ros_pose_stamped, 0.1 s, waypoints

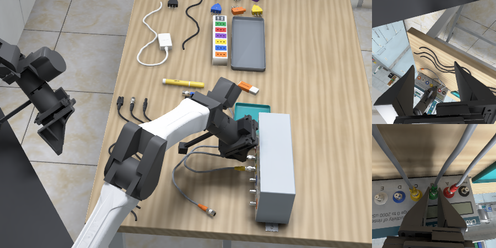R 629 -105 53, 63 -27 -73, 55 82 17, 17. L 230 112 96, 31 -61 -73, 31 79 -53, 75. Camera -42 -908 1210, 37 60 -71, 86 -51 2
right_pose: {position: {x: 0.6291, y: -0.1047, z: 0.0527}, orientation: {x: 0.300, y: 0.879, z: -0.029, w: 0.369}}
right_gripper: {position: 0.0167}
left_pose: {position: {x: 0.2305, y: 0.1119, z: 0.0964}, orientation: {x: 0.101, y: 0.924, z: -0.309, w: 0.199}}
left_gripper: {position: 0.0750}

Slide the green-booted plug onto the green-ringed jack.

right_pose: {position: {x: 0.6286, y: -0.1040, z: 0.0523}, orientation: {x: 0.300, y: 0.879, z: -0.029, w: 0.369}}
right_gripper: {position: 0.0261}
left_pose: {position: {x: 0.2303, y: 0.1117, z: 0.0964}, orientation: {x: 0.102, y: 0.924, z: -0.310, w: 0.199}}
